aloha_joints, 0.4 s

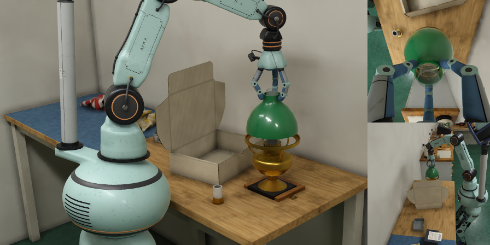R joints 39 14 97 4 64 -1, 368 -295 1121, 0 0 -100, 76 -65 0, 54, tips 0 -35 146, 29 17 146, -31 19 146. Torso joints 298. Base. Camera -1085 -1191 1592, 71 63 -31, 65 -76 -5
[0.686, 0.245, 1.690, 0.074, 1.124, -0.014, 0.38, 0.000, -0.035, 0.146, 0.029, 0.017, 0.146, -0.031, 0.019, 0.146, 0.298, 0.000, 0.000, 0.000]

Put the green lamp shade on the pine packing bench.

[0.701, 0.192, 1.484, 0.068, 1.383, -0.010, 0.28, 0.000, -0.023, 0.142, 0.016, 0.010, 0.141, -0.016, 0.008, 0.140, 0.299, 0.000, 0.000, 0.000]
